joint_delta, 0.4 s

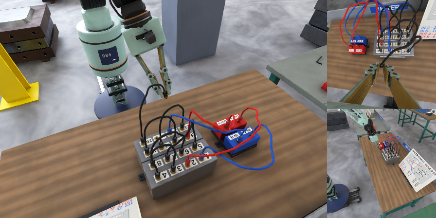R joints -3 32 108 24 23 -12, 858 91 246, 32 17 -93, -8 -97 -21, 16. Torso joints 153. Base. Camera 1355 -116 721, -63 26 -73, 41 91 -3

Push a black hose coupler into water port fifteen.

R490522482209456831484 B500500500
